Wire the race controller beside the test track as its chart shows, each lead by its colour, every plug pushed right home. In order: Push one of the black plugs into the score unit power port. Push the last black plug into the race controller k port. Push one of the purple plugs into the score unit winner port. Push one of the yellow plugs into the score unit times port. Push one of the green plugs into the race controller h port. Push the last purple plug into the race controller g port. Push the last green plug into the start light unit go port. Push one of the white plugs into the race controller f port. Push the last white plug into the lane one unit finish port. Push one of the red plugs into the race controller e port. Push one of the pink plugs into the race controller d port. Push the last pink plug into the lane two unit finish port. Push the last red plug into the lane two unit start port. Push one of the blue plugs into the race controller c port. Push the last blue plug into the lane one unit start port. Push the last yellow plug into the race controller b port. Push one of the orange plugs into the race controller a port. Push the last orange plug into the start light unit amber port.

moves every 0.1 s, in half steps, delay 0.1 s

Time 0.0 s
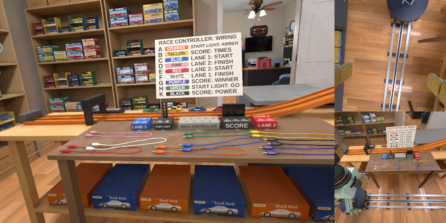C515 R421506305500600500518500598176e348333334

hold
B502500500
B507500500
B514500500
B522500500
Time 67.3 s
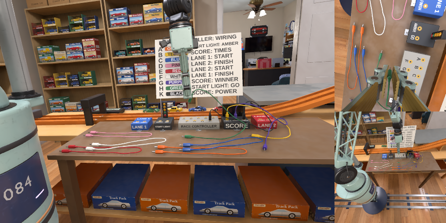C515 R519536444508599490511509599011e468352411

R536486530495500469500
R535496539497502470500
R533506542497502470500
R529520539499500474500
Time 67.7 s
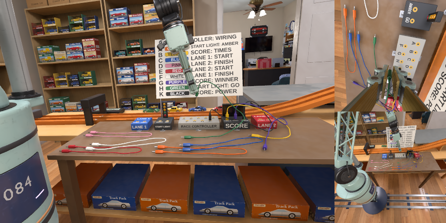C515 R526533451528595487514509599011e461351417

R522532534502500475500
R515542522503500479500
R508546512505500482500
R505542502508500488500
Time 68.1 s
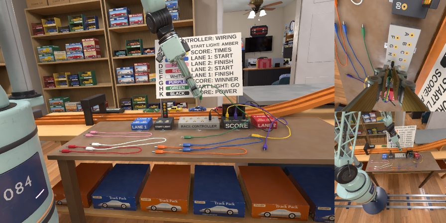C515 R529541458543590488516506599011e461357427

R502536499507500492500
R500524500507500497500
R500514500504502500500
R501504497
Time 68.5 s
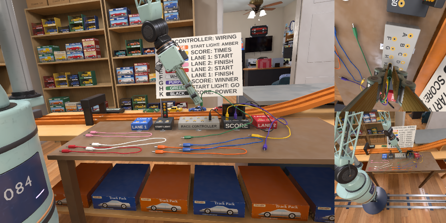C515 R529547458547588492516500599011e463362432

hold
hold
hold
R500514500502500499500
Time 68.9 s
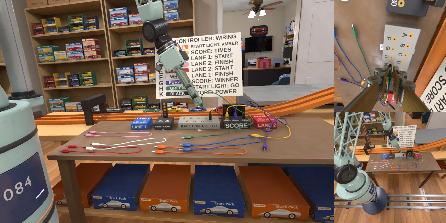C515 R530547458546588492517500599011e464362431

R500530500501500497500
R501546502
R500552500500498496500
R500544500
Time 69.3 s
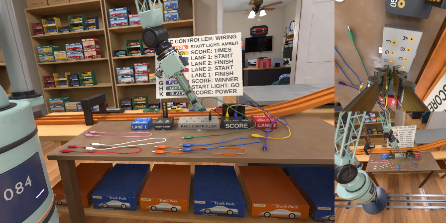C515 R530555458547588492517499599011e466367435

R500530500
R497518499
R500516500
R500514500
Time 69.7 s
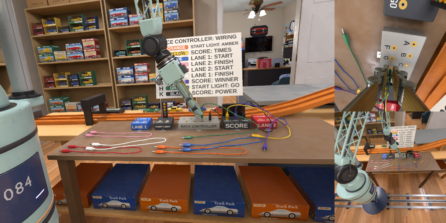C515 R530561458549587493516498599011e469373440

R499516498
R499518498
R499520498
R500522500
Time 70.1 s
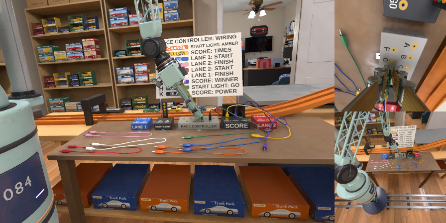C515 R530563458550586494516498599011e470375441

R500522500
hold
hold
R499510498
